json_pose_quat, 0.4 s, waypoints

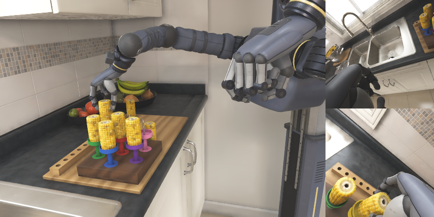R 669 -58 192, 0 0 -100, 84 -54 0, 35, tips 15 21 124, 24 70 125, 6 71 125, -11 43 56, -22 42 51. L 440 441 307, 0 0 -100, -99 17 0, 6, tips 17 -32 106, 18 -63 108, 7 -43 74, -10 -40 66, -22 -39 60. Base. Camera 684 791 437, -23 -92 -31, -96 26 -6
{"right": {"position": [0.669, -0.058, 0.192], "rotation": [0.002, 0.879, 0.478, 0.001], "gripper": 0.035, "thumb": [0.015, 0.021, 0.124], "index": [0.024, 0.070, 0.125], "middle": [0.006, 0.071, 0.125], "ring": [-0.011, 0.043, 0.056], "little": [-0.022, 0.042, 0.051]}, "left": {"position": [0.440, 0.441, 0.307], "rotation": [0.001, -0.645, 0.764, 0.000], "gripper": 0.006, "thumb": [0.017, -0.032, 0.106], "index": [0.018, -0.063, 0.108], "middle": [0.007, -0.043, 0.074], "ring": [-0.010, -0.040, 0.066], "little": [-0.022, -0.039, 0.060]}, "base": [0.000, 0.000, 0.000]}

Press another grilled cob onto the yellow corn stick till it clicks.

{"right": {"position": [0.668, -0.057, 0.153], "gripper": 0.020, "thumb": [0.017, 0.048, 0.116], "index": [0.022, 0.058, 0.122], "middle": [0.006, 0.057, 0.120], "little": [-0.021, 0.041, 0.051]}, "left": {"index": [0.018, -0.062, 0.108], "middle": [0.007, -0.044, 0.073], "little": [-0.022, -0.040, 0.059]}}
